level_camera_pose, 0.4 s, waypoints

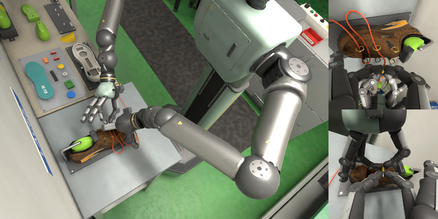R -51 826 385, 10 48 -87, -75 -54 -38, 1, tips 0 -10 145, 23 93 137, 0 8 147, -23 93 137. L -45 836 360, -64 76 11, -72 -54 -43, 0, tips 0 11 128, 23 -92 138, 0 -8 130, -23 -92 137. Base. Camera 1779, 18 86 48, 98 -20 0
R487706346510548413425446462001t500500500i500500500m500500500r500500500 L489709340436576511428446457000t500500500i500500500m500500500r500500500 B500500500

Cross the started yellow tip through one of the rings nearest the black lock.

R487706346510548413425446462002t500499500i500501499m500501500r500501499 Lt500498499i500506503m500504498r500507504
